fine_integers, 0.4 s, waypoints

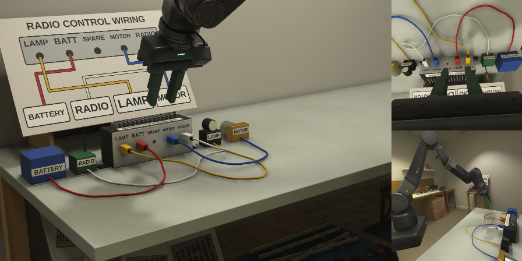R 645 -74 154, 32 -32 -89, 71 70 0, 30. Camera 391 922 355, 18 -95 -25, -98 -18 -2
64526,-7393,15359,10350,24849,-2482,2987

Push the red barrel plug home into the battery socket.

63021,-5848,17559,10372,24879,-2495,2987
